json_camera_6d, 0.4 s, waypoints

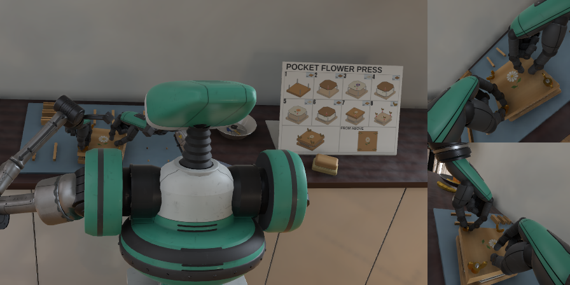R -296 -8 1813, -60 63 49, -66 -74 15, 0, tips 15 37 124, 16 58 125, 6 44 75, -10 40 66, -22 39 59. L -387 9 1771, -13 80 59, -1 60 -80, 0, tips 15 -41 121, 26 -56 123, 6 -45 63, -10 -41 56, -22 -42 51. Base. Camera 1184, 12 -79 -60
{"right": {"position": [-0.296, -0.008, 1.813], "rotation": [-0.456, 0.234, -0.858, -0.656, -0.740, 0.146], "gripper": 0.000, "thumb": [0.015, 0.037, 0.124], "index": [0.016, 0.058, 0.125], "middle": [0.006, 0.044, 0.075], "ring": [-0.010, 0.040, 0.066], "little": [-0.022, 0.039, 0.059]}, "left": {"position": [-0.387, 0.009, 1.771], "rotation": [0.992, 0.105, 0.069, -0.007, 0.595, -0.803], "gripper": 0.000, "thumb": [0.015, -0.041, 0.121], "index": [0.026, -0.056, 0.123], "middle": [0.006, -0.045, 0.063], "ring": [-0.010, -0.041, 0.056], "little": [-0.022, -0.042, 0.051]}, "base": [0.000, 0.000, 0.000]}

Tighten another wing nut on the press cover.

{"right": {"position": [-0.298, 0.000, 1.821], "rotation": [-0.458, 0.233, -0.858, -0.663, -0.733, 0.154], "gripper": 0.017, "thumb": [0.010, 0.019, 0.127], "index": [0.016, 0.058, 0.125], "middle": [0.006, 0.044, 0.074], "ring": [-0.010, 0.040, 0.066], "little": [-0.021, 0.039, 0.059]}, "left": {"position": [-0.384, -0.008, 1.761], "rotation": [0.992, 0.093, 0.089, 0.016, 0.595, -0.803], "gripper": 0.015, "thumb": [0.016, -0.026, 0.123], "index": [0.020, -0.069, 0.126], "middle": [0.006, -0.044, 0.070], "ring": [-0.010, -0.040, 0.060], "little": [-0.022, -0.041, 0.054]}, "base": [0.000, 0.000, 0.000]}
